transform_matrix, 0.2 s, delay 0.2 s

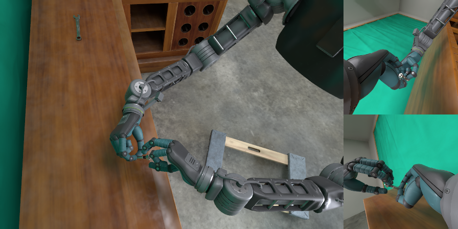R 735 -96 1055, 26 87 -42, 82 3 58, 0, tips 18 35 106, 20 50 107, 6 45 63, -10 43 56. L 700 -75 1081, 59 -58 -56, 11 75 -66, 30, tips 15 -24 124, 24 -69 125, 6 -70 125, -10 -40 66. Base. Camera 827 66 1629, -40 -33 -85, -78 62 13
right matrix: -0.515 0.816 0.263 0.735 0.491 0.030 0.871 -0.096 0.703 0.577 -0.416 1.055; gripper: 0.000; thumb: 0.018 0.035 0.106; index: 0.020 0.050 0.107; middle: 0.006 0.045 0.063; ring: -0.010 0.043 0.056
left matrix: -0.800 0.113 0.590 0.700 -0.324 0.746 -0.582 -0.075 -0.506 -0.657 -0.560 1.081; gripper: 0.030; thumb: 0.015 -0.024 0.124; index: 0.024 -0.069 0.125; middle: 0.006 -0.070 0.125; ring: -0.010 -0.040 0.066
base: 0.000 0.000 0.000

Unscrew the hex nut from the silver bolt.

right matrix: -0.515 0.816 0.263 0.736 0.491 0.029 0.871 -0.096 0.703 0.578 -0.415 1.056; thumb: 0.021 0.053 0.097; index: 0.025 0.030 0.087; middle: 0.006 0.044 0.063
left matrix: -0.384 0.714 0.585 0.702 0.404 0.700 -0.589 -0.075 -0.830 0.010 -0.557 1.083; gripper: 0.031; thumb: 0.015 -0.023 0.124; middle: 0.006 -0.071 0.125
